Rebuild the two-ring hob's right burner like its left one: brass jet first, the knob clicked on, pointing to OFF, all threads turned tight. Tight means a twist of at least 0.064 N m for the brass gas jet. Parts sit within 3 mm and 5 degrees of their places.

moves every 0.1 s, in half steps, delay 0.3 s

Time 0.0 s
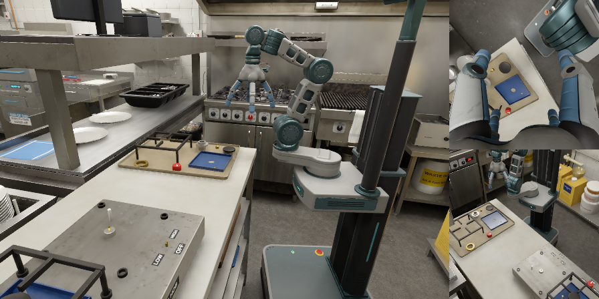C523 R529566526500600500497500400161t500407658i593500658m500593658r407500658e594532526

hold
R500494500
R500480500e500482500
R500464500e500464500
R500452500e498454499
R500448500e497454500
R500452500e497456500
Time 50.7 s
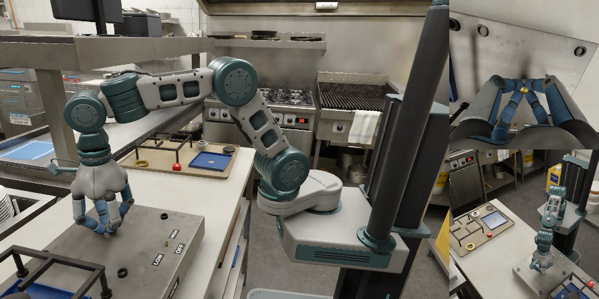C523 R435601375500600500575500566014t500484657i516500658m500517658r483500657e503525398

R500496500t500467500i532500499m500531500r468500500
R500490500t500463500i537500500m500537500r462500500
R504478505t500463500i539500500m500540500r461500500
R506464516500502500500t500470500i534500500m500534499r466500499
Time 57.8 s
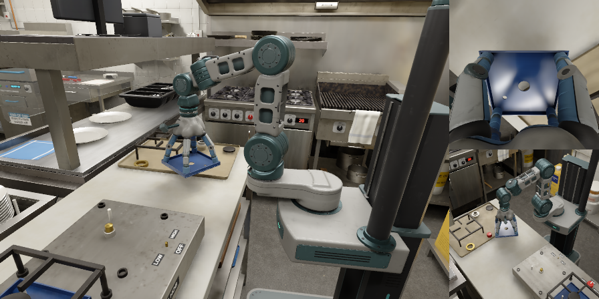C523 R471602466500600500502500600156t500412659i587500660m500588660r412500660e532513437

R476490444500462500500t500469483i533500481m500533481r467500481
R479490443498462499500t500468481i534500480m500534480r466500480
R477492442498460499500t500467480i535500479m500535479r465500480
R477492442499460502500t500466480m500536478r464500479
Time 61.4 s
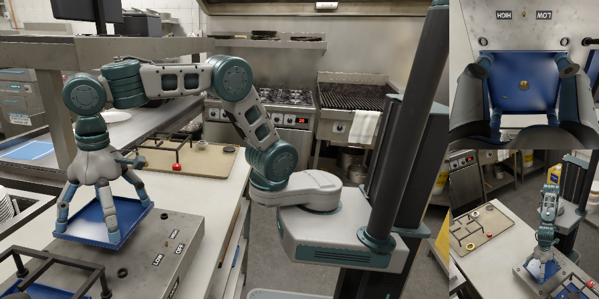C523 R435593375500600500414500449157t500412660i588500660m500588660r412500660e500524406

Rr455500468
hold
R500500500r456500469
R499508502499500502500
R499518502500500503500r456500470
R500522503500500503500
R500524500r456500471
R500524500r455500470
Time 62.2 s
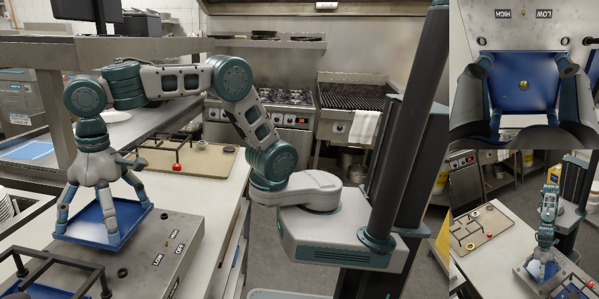C523 R435595375499600500414499449157t500412660i588500660m500588660r412500659e500524406

R502524501r455500469
R502522501
R502520501
R500514500r454500468
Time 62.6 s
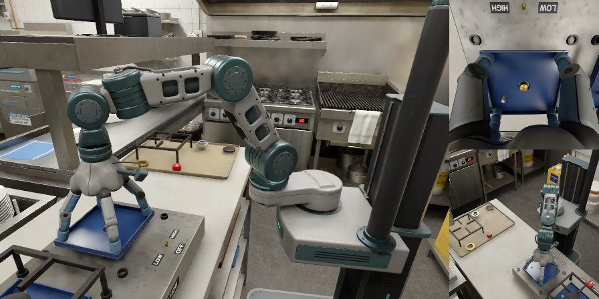C523 R435599375498600500414499449157t500412660i588500660m500588660r412500660e500524406

hold
hold
hold
hold
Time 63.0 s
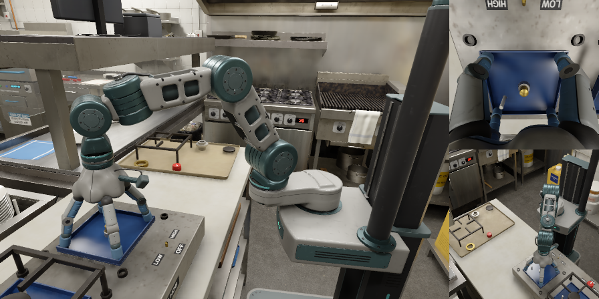C523 R435603375498600500414498449157t500412660i588500660m500588660r412500660e500524406

R499500502t500497495i507500493m500507493r493500493
Rt500498499i500500499m500500499r500500499
Rt500508502i486500503m500486503r514500503
R500498500t500518504i472500505m500472505r528500505
Rt500518503m500473504r527500504
R500498500i481500501m500481501r519500501
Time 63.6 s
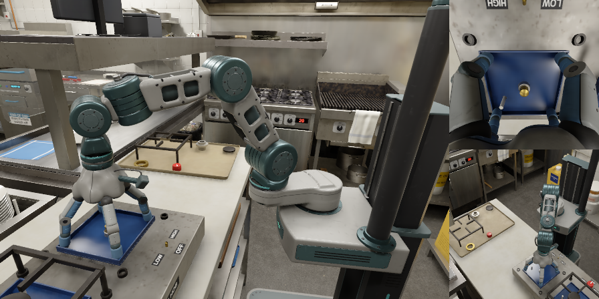C523 R435604375498600500414499449156t500413658i587500658m500588658r412500658e500524406

R499496502t500507499i486500499m500489499r511500499
R499490502t500506498i489500498m500492498r508500498
R502474501t500507498i491500498m500493498r507500498
R503462500501500498500t500485497i524500496m500525496r473500495
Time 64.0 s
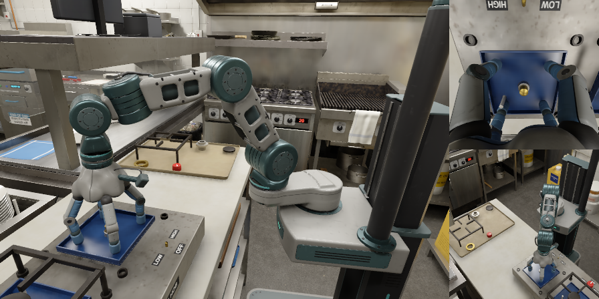C523 R435603375499600500414499449111t500430662i563500662m500561663r439500663e500524406

R503472500r467500494
Rr465500493
Rr488500497
R500500500t500501499i501500499m500502499r503500500
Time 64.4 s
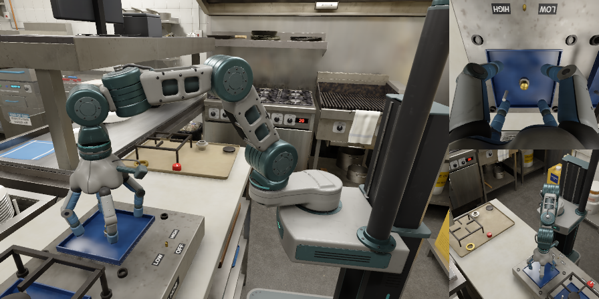C523 R435597376499600500414499449117t500429659i564500660m500564661r434500660e500524406

R504488512t500511499i490500499m500490499r517500502
R507472529500498500500t500511500i489500500r516500502
R514472556498496499500t500512500i489500500m500489500r514500501
R519482581500496497500t500513500i488500500m500489500r512500500
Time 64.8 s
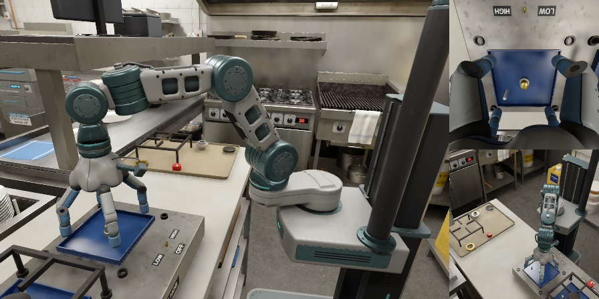C523 R435597376499600500414500449142t500420658i580500658m500581658r415500656e500524406

R523492599501496498500t500512500i488500500m500488500r511500500
R526498609500494500500t500512500i488500500m500489500r511500500
R530500611500494500500t500512500i488500500m500489500r512500500
R528500613501494498500t500512500i488500500m500488500r512500500
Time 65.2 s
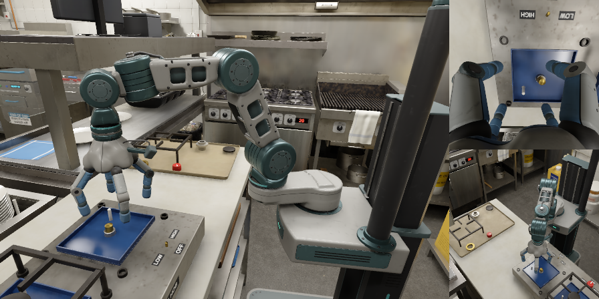C523 R438592389500600500415500447112t500436657i566500658m500567658r432500658e504521413

R527500612501494498500t500510500i488500500m500488500r512500500
R527500612500494500500t500505500i495500500m500489500r511500500
R528500613500494500500t500503500i495500500m500495500r505500500
R528500613501494498500i496500500m500496500r505500500
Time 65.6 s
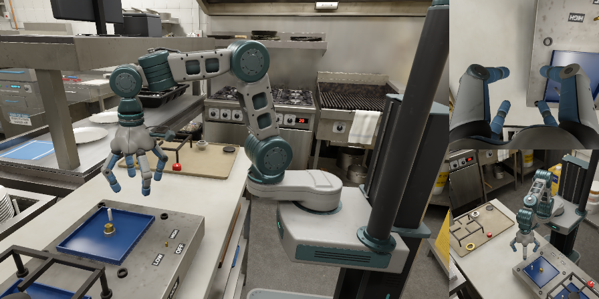C523 R444592412500600500418500443084t500451657i552500658m500554658r446500658e513516426

R527502612501494498500t500504499i493500499m500495499r505500499
R527502612501494498500t500501500i498500500m500498500r502500500
R528500613500494500500r501500500
R528500613500494500500i501500500
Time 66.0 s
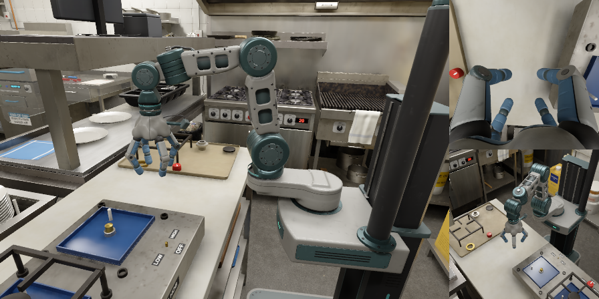C523 R449592433500600500420499440073t500455658i547500658m500547658r453500658e520514437

R528500613501494498500
R527500612501496498500
R527500612502494501500
R527502612502494501500
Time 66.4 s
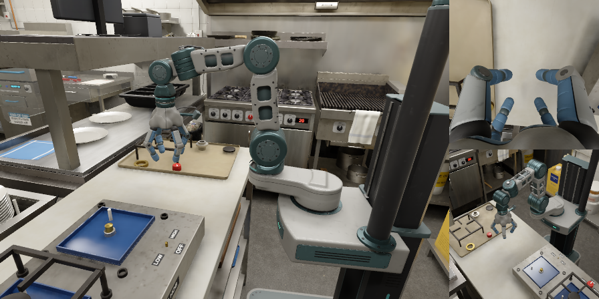C523 R455593456500600499423499436070t500456657i544500658m500544658r455500658e525514447

R528502613500494500500
R527502612501494498500
R527500612503494500500
R528500610502494501500
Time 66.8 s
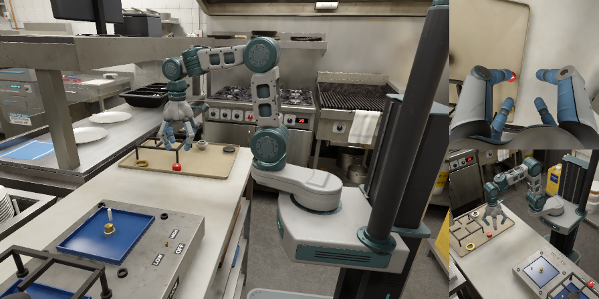C523 R461593480500600500426499433070t500456657i544500657m500545658r455500658e527514456

R530500611500496500500
R528502613500496500500
R527502612502494501500
R527502612502494501500
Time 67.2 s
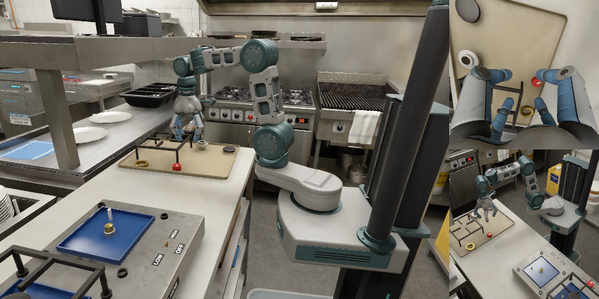C523 R467593506500600500429500429070t500456657i544500657m500545658r455500658e527516466

R527508607502494501500
R525520603502494501500
R519544581
R512570552500498500500
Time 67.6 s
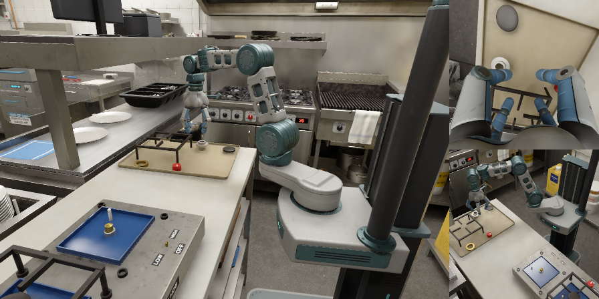C523 R473593530500600499432500426070t500456657i544500657m500545658r455500658e525519480

R506576523
R503562507503500500500
R500536500
R498514499
